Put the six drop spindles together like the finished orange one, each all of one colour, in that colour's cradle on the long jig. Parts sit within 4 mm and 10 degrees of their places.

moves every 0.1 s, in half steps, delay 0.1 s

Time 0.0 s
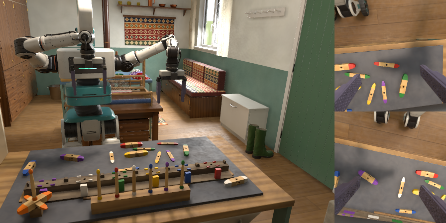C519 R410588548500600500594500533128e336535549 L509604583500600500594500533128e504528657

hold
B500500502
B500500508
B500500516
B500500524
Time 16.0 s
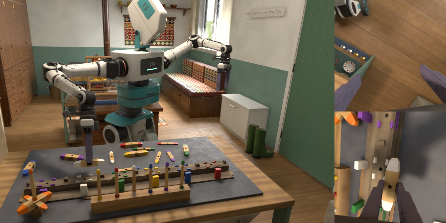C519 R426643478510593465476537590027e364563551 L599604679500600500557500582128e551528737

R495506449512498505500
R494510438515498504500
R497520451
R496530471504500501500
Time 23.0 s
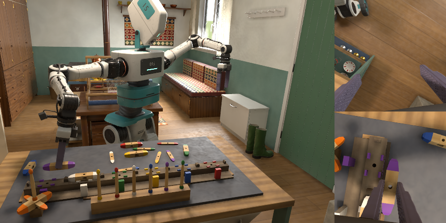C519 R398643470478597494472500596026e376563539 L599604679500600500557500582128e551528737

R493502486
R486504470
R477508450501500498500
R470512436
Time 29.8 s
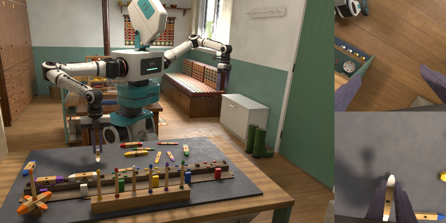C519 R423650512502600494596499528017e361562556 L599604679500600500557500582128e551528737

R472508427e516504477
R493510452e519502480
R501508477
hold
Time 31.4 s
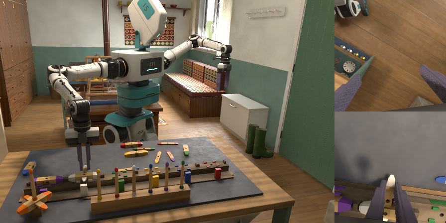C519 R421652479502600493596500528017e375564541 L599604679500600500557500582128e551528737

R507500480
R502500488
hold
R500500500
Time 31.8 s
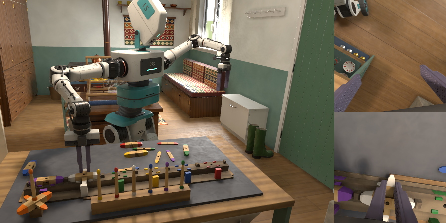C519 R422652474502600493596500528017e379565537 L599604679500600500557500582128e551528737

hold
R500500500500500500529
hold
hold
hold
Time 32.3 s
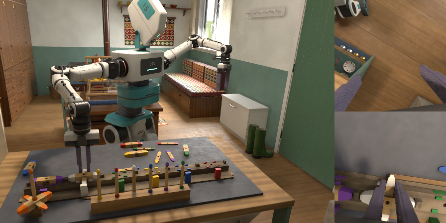C519 R422652474502600492596500528042e379565537 L599604679500600500557500582128e551528737

hold
hold
R500496500
R499484504
R494468508
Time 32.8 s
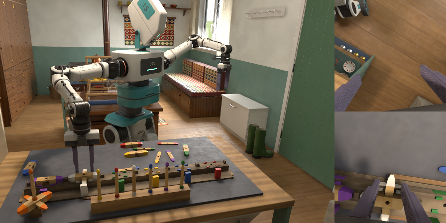C519 R422652474502600493596500528046e379565537 L599604679500600500557500582128e551528737

R480460512502502501500
R461462519503502500500
R430480525503504500500
R400498529503506500500e446506552 Le500498500
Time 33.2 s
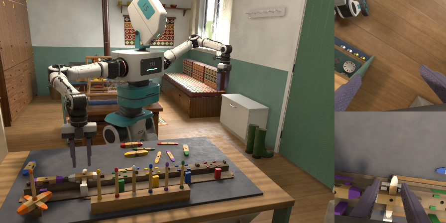C519 R416643477502600493596500527046e371564544 L599604679500600500557500582128e551528737

R384508533504508501500e447508557
R378510534504508501500e451504558
R375508534504506501500e457500558
R375506534504506501500e465502551
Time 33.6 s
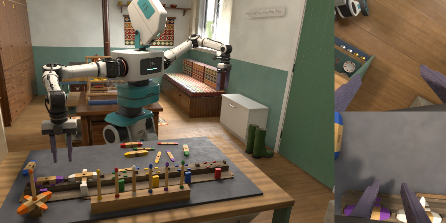C519 R390645484501600496598500522046e360565557 L599604679500600500557500582128e551528737

R377508532504508501500
R379510532504508501500
R398514529503506503500
R422522521503504503500
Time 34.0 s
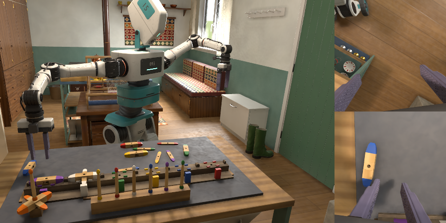C519 R366646491501600499599499517046e355565565 L599604679500600500557500582128e551528737

R454530511502504501500
R481532505
R494520501
hold
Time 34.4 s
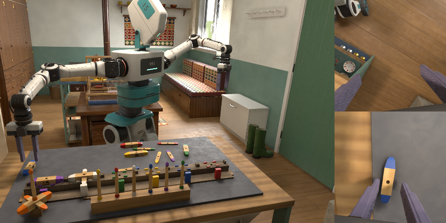C519 R355653494500600500599500514046e354566567 L599604679500600500557500582128e551528737

hold
hold
hold
R497516500
R496530499
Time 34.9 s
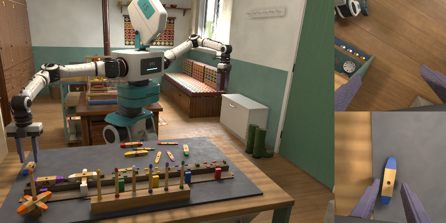C519 R355653494500600500599500514046e354566567 L599604679500600500557500582128e551528737

R497534497
R498532499e504516495
R500518500
hold
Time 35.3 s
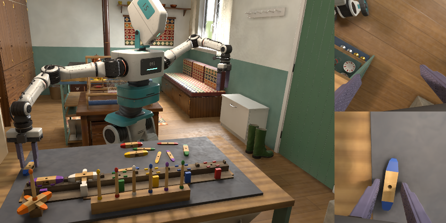C519 R354660494500600500599500514046e355569565 L599604679500600500557500582128e551528737

R499500502
hold
R500500500500500500460
R500500500500500500460
R500500500500500500460
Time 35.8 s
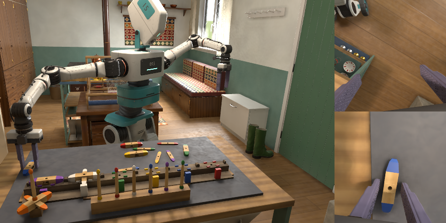C519 R354660494500600500599500514046e355569565 L599604679500600500557500582128e551528737

hold
R500500500500500500474
hold
R500498500
R500484500
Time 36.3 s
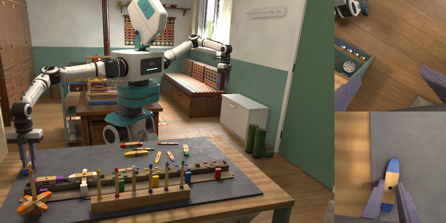C519 R354660494500600500599500514026e355569565 L599604679500600500557500582128e551528737

R503464500500502500500
R510444501500504500500
R527436502500506500500
R561452504502516501500
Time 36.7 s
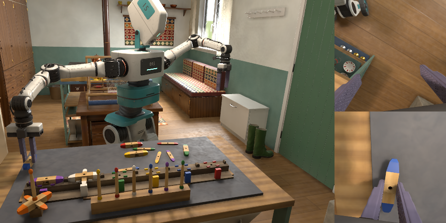C519 R357649494500600499599500512026e354565568 L599604679500600500557500582128e551528737

R593476507502524501500
R617492507501530498500e507498485
R627496507500532497500e512504476
R630496510501534498500e518502466
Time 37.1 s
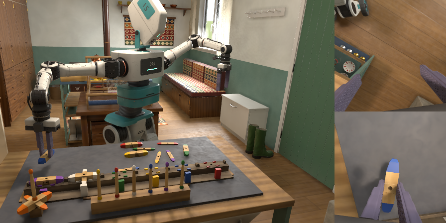C519 R377646495499600500600501493026e355564566 L599604679500600500557500582128e551528737

R630496510501534498500e524498455
R631498508501534498500e532500449
R631496508501536498500e538504446
R630496510500536497500e547506440
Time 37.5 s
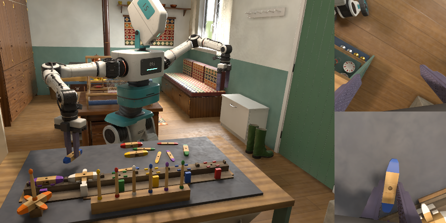C519 R409645497499600500594501465026e362564553 L599604679500600500557500582128e551528737

R629496508498534499500
R629496508500534500500
R630498510501534498500
R631498508501534498500
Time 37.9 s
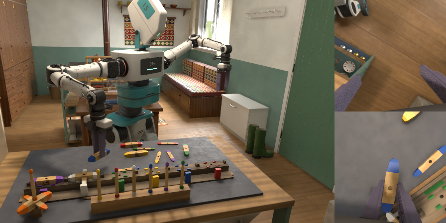C519 R438645499499600500582501442026e376564539 L599604679500600500557500582128e551528737

R630496507498534499500
R629496508498536499500
R630496510500536497500
R631496508500534497500
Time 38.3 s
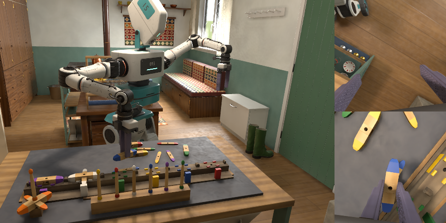C519 R467644501500600500564500423026e398564527 L599604679500600500557500582128e551528737

R630496507500534500500e614496470
R629496508500534500500e619492479
R629494508498532499500
R621496508498530499500
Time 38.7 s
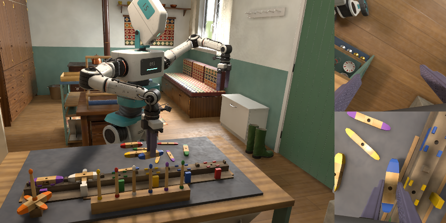C519 R495643502499600501542501409026e425564522 L599604679500600500557500582128e551528737

R606498508498528499500
R571502505498518499500
R540504502498510499500
R516502500
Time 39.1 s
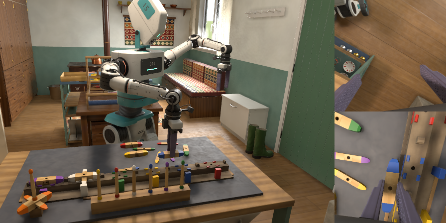C519 R512643504499600500528501404026e441565524 L599604679500600500557500582128e551528737

hold
R498500499
hold
R500500497
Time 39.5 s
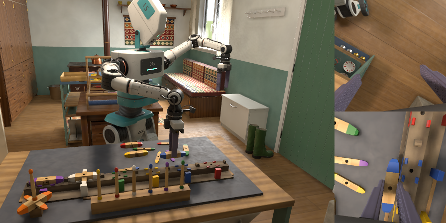C519 R513643504500600500527500404026e442565524 L599604679500600500557500582128e551528737

R511502491
R524504481
R542508465
R551512454
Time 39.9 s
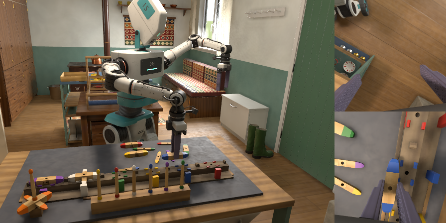C519 R518644499499600501528501404026e449567527 L599604679500600500557500582128e551528737

R542522465
R525530479496500499500
R512528489
R504522495
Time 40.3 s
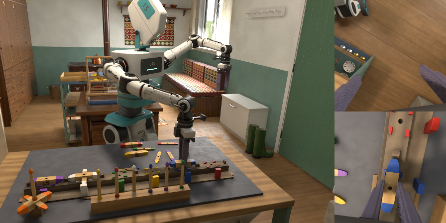C519 R524650494499600500527500404026e460571532 L599604679500600500557500582128e551528737

R501512498
hold
hold
R500500500500500500514
hold
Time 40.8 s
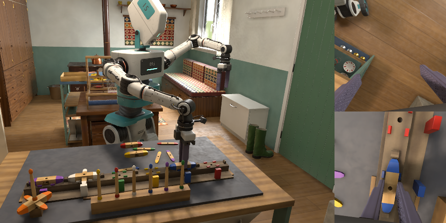C519 R524651494500600500527500404026e461572532 L599604679500600500557500582128e551528737

hold
hold
R500492500
R500478500
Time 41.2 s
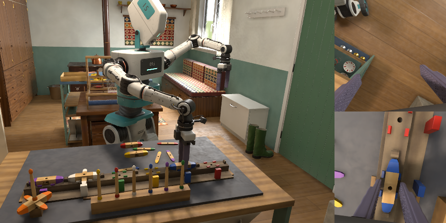C519 R524651494499600500527500404040e461571532 L599604679500600500557500582128e551528737

R494464501e489474491
R486456501499500502500 Le503506503
R465464505498500506500
R437484507498498512500
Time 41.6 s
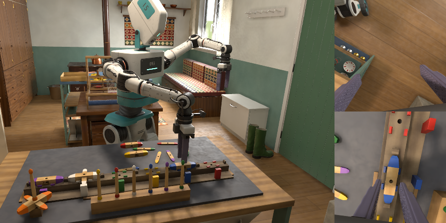C519 R522643494499600499528499404040e458567530 L599604679500600500557500582128e551528737

R411500509497496516500
R392510511495494519500
R386512512495494519500e419490479
R383510512496496520500e425488484
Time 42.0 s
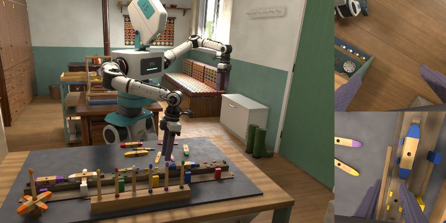C519 R501644496487599494531499405040e443564525 L599604679500600500557500582128e552528737

R383510515495496522500
R383512515495494522500
R397516511495494519500
R420524509497496516500
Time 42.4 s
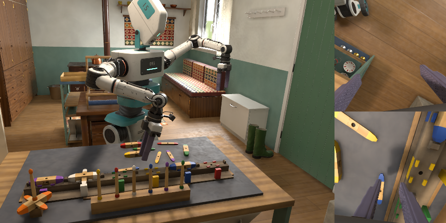C519 R476646499473596489535499406040e425563522 L599604679500600500557500582128e552528737

R448530506499498510500
R473532504499500504500
R490524502
R500512500
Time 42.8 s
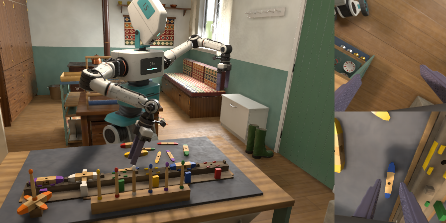C519 R466652500467594487536500407040e418565523 L599604679500600500557500582128e552528737

hold
hold
hold
R506516502502498501500
R509532505
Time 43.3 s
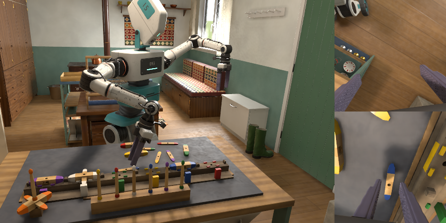C519 R466653500467594487536500407040e419566523 L599604679500600500557500582128e552528737

R506538502e516508500
R503536500e513508500
R502522501e511504499
hold
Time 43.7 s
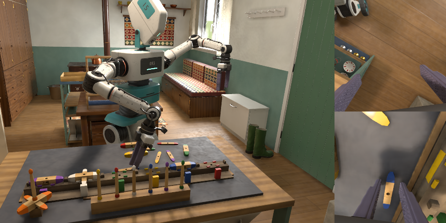C519 R468661500467593487537501407040e423568523 L599604679500600500557500582128e552528737

hold
hold
R498500499498500499460
hold
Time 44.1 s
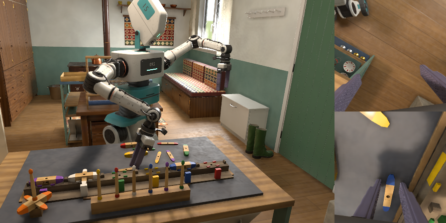C519 R468661501467593487537501407040e423568523 L599604679500600500557500582128e551529737

hold
hold
hold
hold
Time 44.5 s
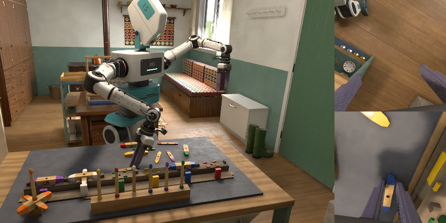C519 R468661501467594487537500407017e422568523 L599604679500600500557500582128e551529737

R500498500
R500484500
R502464501500498500500
R507444504502494501500
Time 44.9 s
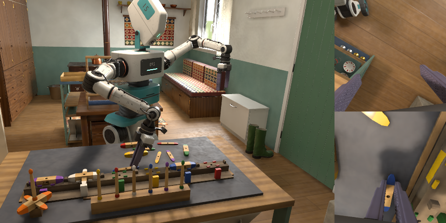C519 R468659500467594487537500407017e422567523 L599604679500600500557500582128e551529737

R516436508502486501500
R534454518499470502500
R551480527499454502500
R565498534500442500500
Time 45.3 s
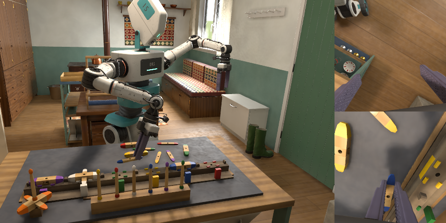C519 R473648503470593481552500415017e421564522 L599604679500600500557500582128e551529737

R573502538500436500500e538494501
R574504539500434500500e543492502
R576502540501434498500e537496502
R576504540501432498500e536500504
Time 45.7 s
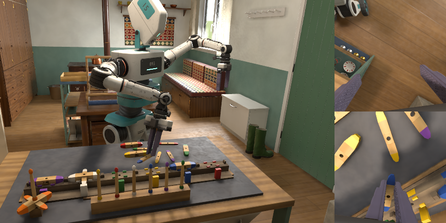C519 R489648512481593469586500449017e430562523 L599604679500600500557500582128e551528737

R576504540501432498500e533500504
R576502537500434500500e535498505
R573502538500436500500e532496506
R562502531501444498500
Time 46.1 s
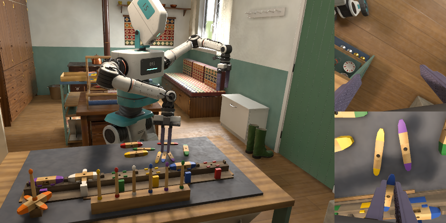C519 R508649521501593464600501504017e439562524 L599604679500600500557500582128e551529737

R550504518501456498500
R534508500501474498500
R520510485500488500500
R509506486
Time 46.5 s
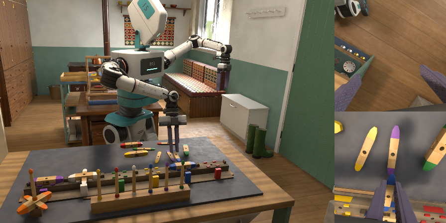C519 R516650522509594466597500526017e442562524 L599604679500600500557500582128e551529737

hold
hold
hold
R502500488
R508500475500498500500
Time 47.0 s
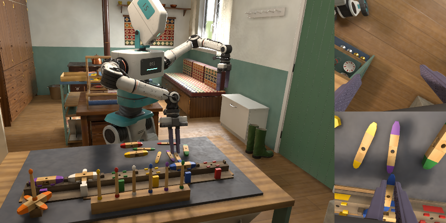C519 R516651521509593466596500527017e442563524 L599604679500600500557500582128e551529737

R512500463
R513500456
R513500453
R513500453
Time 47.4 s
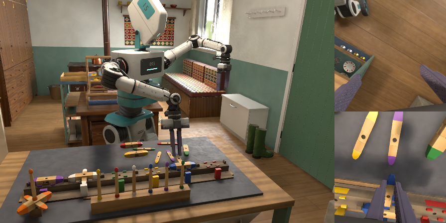C519 R518651514509594466596500528017e442563524 L599604679500600500557500582128e551529737

R513500453e507496501
R513498456
R511498465
R506500477
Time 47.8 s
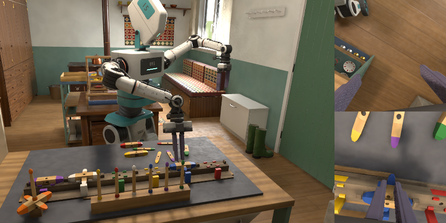C519 R521651504509594466596500528017e444563525 L599604679500600500557500582128e551528737

R503500490
hold
hold
hold
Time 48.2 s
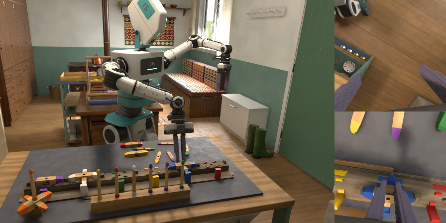C519 R522651501510593466596500528017e444564525 L599604679500600500557500582128e551528737

R498500499500500500529
hold
hold
hold
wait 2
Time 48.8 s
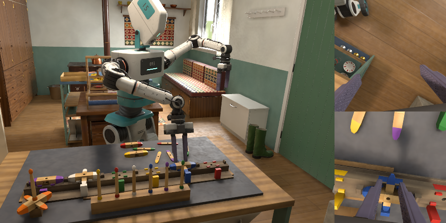C519 R522651501510593466596500528046e444564525 L599604679500600500557500582128e551528737

R500492503
R501478506
R501466514503502500500
R501460530504504501500
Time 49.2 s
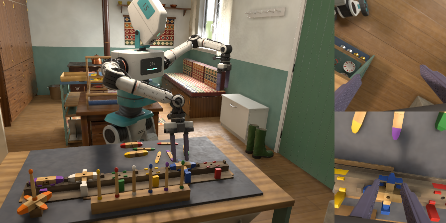C519 R522648502510594466596500528046e444562525 L599604679500600500557500582128e551528737

R506470552509506502500
R515490578516512503500e529490509
R522506599522516505500e545496514
R524512611523518506500
